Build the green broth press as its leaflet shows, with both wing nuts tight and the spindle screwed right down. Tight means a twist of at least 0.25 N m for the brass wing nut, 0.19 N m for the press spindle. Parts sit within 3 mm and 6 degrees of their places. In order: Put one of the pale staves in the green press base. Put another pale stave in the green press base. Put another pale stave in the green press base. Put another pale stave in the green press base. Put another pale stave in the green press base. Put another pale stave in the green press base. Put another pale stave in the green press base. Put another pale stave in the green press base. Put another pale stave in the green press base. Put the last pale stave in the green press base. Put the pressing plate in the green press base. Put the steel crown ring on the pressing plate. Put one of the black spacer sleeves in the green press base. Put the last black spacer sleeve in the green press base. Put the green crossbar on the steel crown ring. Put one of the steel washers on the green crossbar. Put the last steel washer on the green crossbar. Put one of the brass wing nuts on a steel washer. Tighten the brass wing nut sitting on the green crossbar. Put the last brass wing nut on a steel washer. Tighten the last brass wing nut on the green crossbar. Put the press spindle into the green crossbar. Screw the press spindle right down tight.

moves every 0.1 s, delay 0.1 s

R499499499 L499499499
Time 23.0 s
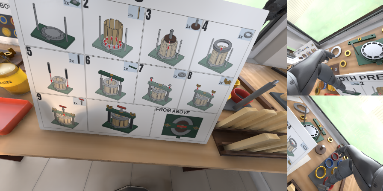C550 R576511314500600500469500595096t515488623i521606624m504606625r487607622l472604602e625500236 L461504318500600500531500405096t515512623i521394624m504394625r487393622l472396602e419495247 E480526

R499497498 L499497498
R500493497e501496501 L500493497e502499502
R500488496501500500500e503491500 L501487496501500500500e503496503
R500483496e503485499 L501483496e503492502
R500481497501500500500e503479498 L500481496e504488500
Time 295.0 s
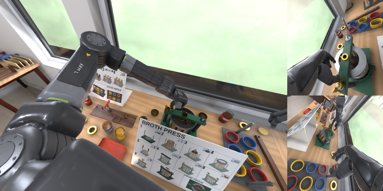C548 R637598296500600500423500563031t515523624i523569625m507570625r490540566l479539559e633545211 L548626338500600500404501472024t511479624i515423625m506456574r491460565l479461559e454542343 E527548

L477501493t506503501
L475501501500499500500t504505501
L479499510t502506500
L486500516500499500500t500507500
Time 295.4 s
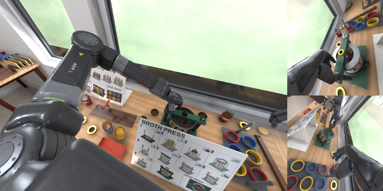C548 R637597296500600500423500563031t515523624i523569625m507570625r490540566l479539559e633544212 L540625338500600500404501470026t519480625i515423625m506456574r491460565l479461559e447541343 E527548

L493500516t498506500
Lt497504500
Lt495503500
Lt494503500
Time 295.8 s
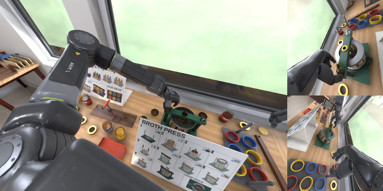C548 R637597296500600500423500563031t515523624i523569625m507570625r490540566l479539559e633544212 L539626342500600500405500470030t520485624i515423625m506456574r491460565l479461559e446540343 E527548

Lt493502500
Lt494497500i500502500
L497499499t496494500i501505500
L496499497t498484498i502514498m500500497r499499498l500499498
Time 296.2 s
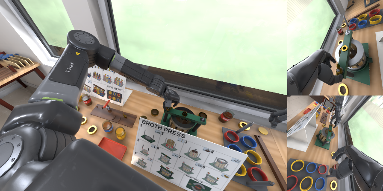C548 R637597297500600500423500563031t515523624i523569625m507570625r490540566l479539559e633544212 L538626342500600500405500470028t519484625i515425625m506456574r491460565l479461559e446540343 E527548

L496498496t499472493i503526493r500500497l501500497
L497498496t499471492i503526492m500500497r500500497l501500497
L498497497t499472490i503521492m500500497r500500497l501500497
L499497497t499478493i502515495m500500497r500500497
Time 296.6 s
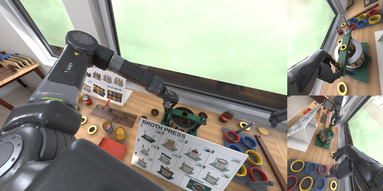C548 R638597296500600500423500563031t515523624i523569625m507570625r490540566l479539559e633544212 L537625341500600500405500470007t519470623i517442622m507456570r490460562l479461556e445541342 E527548

L498497497t500478492i503517493m500500497r500500497l500500498
L497498497500503500500t500479493i503516494m500500497r500500497l500500498
L497499497500512500500t499485496i502512497m500500497l500499498
L498500497500522500500t498493499i499508498m500500497r500499498l500499498e505488499
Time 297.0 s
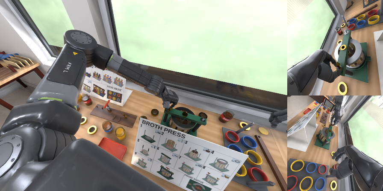C548 R638597296500600500423500563031t515523624i523569625m507570625r490540566l479539559e633544212 L537625340500600501403500475000t518462621i518441623m507456566r490460558l479460553e444539342 E527548

L498501498500526500500t499502501i499505499m500500497e506490499
L499501499500525500500t499504501i500502499m500499498r499499499l500499499e501505501
L499502499500524500500t497506502i500501500r499498499
L498502499500527500500t496506502i500499500m500500502r499499500l500499501
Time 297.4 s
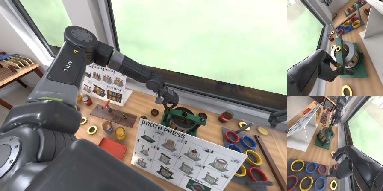C548 R637598296500600500423500563031t515523624i523569625m507570625r490540566l479539559e633545212 L537625340500600501400500508001t520464622i516440624m507455563r490458557l479459551e444540342 E527548

L497502499499529500500i500498501m500500503r500500502l500500502
L497502499499530500500i500498500m500501504r500501503l500501503
L498502498499530500500t495507501i500498500m500500504r500501504l501501503
L499501497500530500500i500498500m500500504l501501503
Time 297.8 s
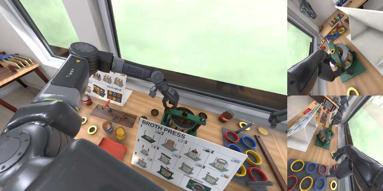C548 R638598296500600500423500563031t515523624i523569625m507570625r490540566l479539559e633544212 L537625341500600501411500545006t522467623i515436625m507456567r490459560l478460554e444552343 E527548

L498501497500530500500r500500503e519515501
L498501497500530500500t493505501m499500503l500500502
L498501497499530500500r500500502
L497501497499530500500l500500501
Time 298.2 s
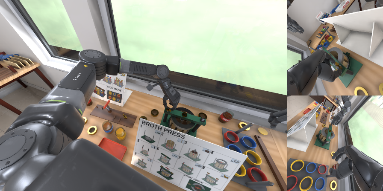C548 R637598296500600500423500563031t515523624i523569625m507570625r490540566l479539559e633545211 L537625341501600501434500575007t524468623i515436625m506456571r490459563l479460557e450557343 E527548

L497501497499526501500m500500501e525505499
L497501497500520501500i500499500m500500501
L496501497500514501500l501500501
L496501497500512500500m500500501r500500501
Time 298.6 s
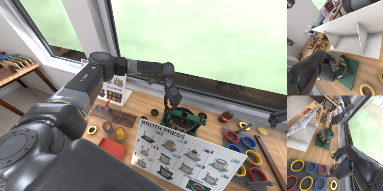C548 R637598296500600500423500563031t515523624i523569625m507570625r490540566l479539559e632544211 L537625341501600501455500589006t526467623i515436625m506457572r490459564l479460558e457558343 E527548

L498499499500498500500
hold
hold
hold
